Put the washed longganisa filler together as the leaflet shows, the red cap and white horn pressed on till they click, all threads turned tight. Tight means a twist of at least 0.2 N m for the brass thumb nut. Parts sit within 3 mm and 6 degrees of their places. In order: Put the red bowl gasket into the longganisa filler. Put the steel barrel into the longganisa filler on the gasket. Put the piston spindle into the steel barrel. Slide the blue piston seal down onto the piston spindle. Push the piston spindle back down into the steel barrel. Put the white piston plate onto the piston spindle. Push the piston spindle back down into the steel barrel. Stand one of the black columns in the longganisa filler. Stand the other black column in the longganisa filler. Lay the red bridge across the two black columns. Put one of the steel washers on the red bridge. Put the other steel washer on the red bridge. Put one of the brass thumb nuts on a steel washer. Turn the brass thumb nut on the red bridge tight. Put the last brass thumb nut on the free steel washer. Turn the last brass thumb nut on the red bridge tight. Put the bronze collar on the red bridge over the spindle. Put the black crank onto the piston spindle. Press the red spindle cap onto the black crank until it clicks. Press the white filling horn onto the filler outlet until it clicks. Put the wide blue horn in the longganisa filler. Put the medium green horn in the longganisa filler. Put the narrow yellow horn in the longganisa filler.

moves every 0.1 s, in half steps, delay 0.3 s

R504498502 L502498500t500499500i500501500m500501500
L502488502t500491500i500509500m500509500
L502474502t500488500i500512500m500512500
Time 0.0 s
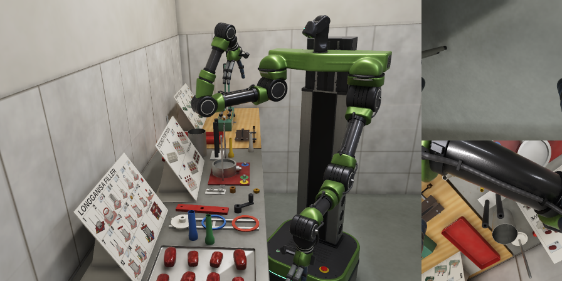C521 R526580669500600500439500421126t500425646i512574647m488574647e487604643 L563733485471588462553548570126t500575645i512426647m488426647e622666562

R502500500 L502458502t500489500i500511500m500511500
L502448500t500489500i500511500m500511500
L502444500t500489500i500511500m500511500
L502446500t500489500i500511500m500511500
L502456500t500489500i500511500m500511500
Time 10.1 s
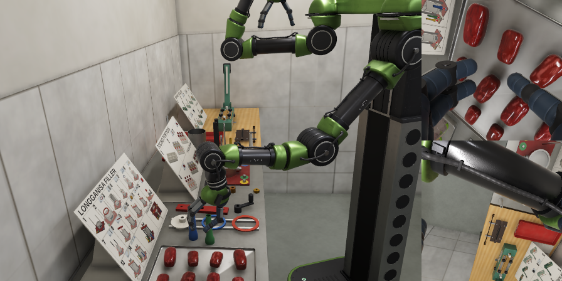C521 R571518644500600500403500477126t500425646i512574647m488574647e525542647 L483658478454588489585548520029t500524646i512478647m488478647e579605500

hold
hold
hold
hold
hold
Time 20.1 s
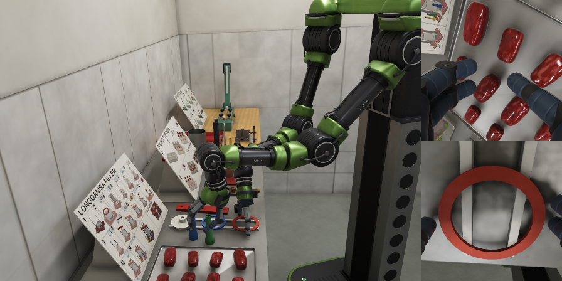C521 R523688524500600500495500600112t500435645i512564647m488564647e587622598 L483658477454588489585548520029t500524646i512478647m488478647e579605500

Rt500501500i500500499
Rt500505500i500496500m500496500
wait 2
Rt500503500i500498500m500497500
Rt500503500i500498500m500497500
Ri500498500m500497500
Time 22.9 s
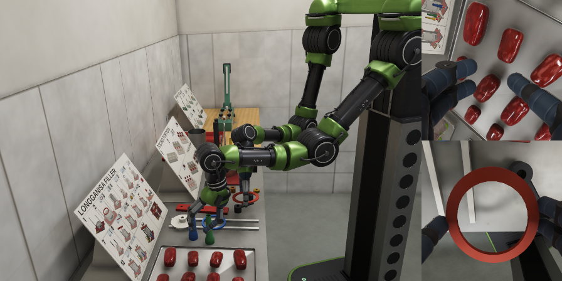C521 R525668541500600499506501600084t500449645i512550647m488551647e596627609 L483658477454588489585548520029t500524646i512478647m488478647e579605500

R525470668502526500500
R521478670502528500500
R515488672502530498500
R509496672502532498500m500499500
R499506670502534500500
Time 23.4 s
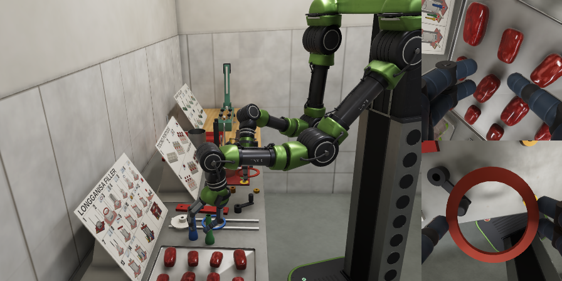C521 R530658573500600499523501597084t500449645i512550647m488551647e611629620 L483658477454588489586548520029t500524646i512478647m488478647e579605500

R489516670502536500500
R472524666502540500500
R454532657504542500500
R430536639504546500500
R408538617504548500500
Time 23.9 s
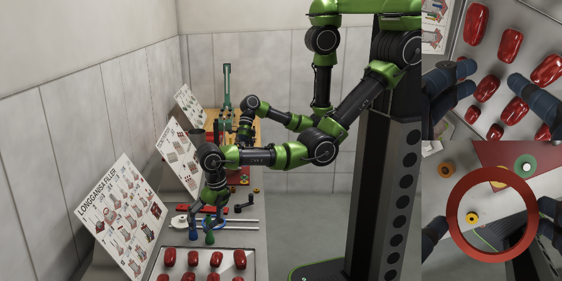C521 R531657606500600499543501590084t500449645i512550647m488551647e620629622 L483658477454588489585548520029t500524646i512478647m488478647e579605499

R401534583502546500500
R405530551502542500500
R430534525502532500500
R458540509502522502500
R482534504
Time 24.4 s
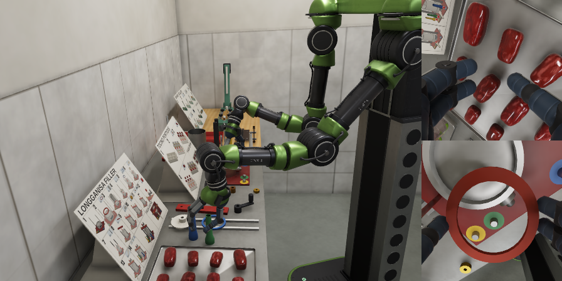C521 R517664632501600499568500573084t500449645i512550647m488551647e610629623 L483658477454588489585548520029t500524646i512478647m488478647e579605499

hold
hold
hold
hold
hold
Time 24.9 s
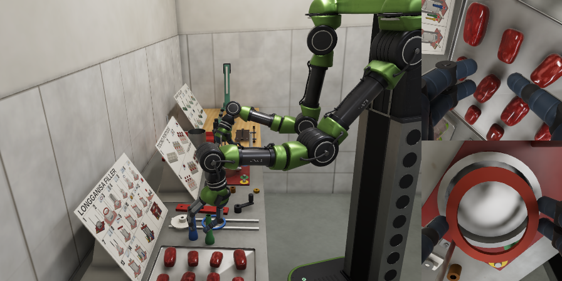C521 R508670635501600500578500562084t500449645i512550647m488551647e604629625 L483658477454588489585548520029t500524646i512478647m488478647e579605500

hold
hold
R502498498
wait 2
R500510498
R498522496
R498530496
R500528498
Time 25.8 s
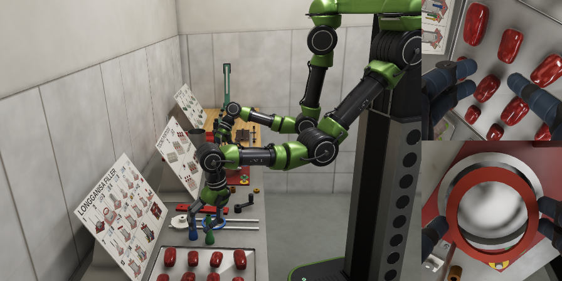C521 R508671635500600500579500562084t500449645i512550647m488551647e604629625 L483658477454588489585548520029t500524646i512478647m488478647e579605500

hold
R502508500
R502502500
R502498500
Rt500501500m500499500
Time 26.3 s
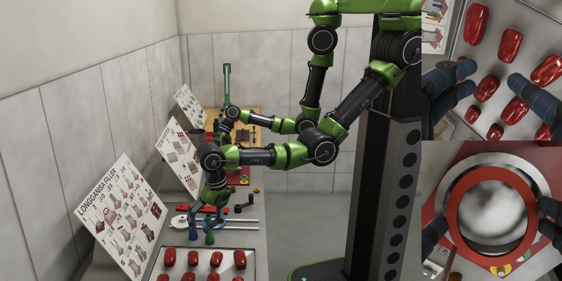C521 R507674635500600501579499562085t500449645i512551646m488551646e604629624 L484658477453588489585548520029t500524646i512478647m488478647e579605500

Rt500499500i500501500m500501500
Rt500497500i500502500m500502500
Rt500496500i500504500m500504500
Rt500495500i500506500m500505500
R502498500t500489500i500512500m500510500
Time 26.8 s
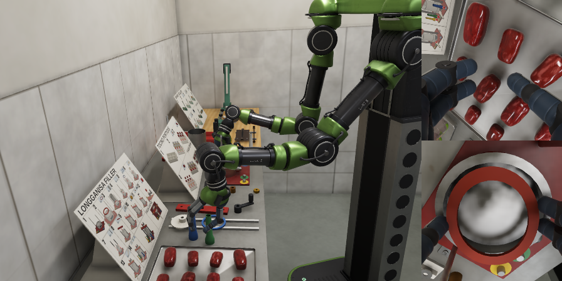C521 R507674635500600500579499562085t500449645i512551647m488552646e604629624 L483658477454588489586548520029t500524646i512478647m488478647e579605499

Rt500491500i500512500m500507500
Ri500506500
hold
Ri500498500
hold
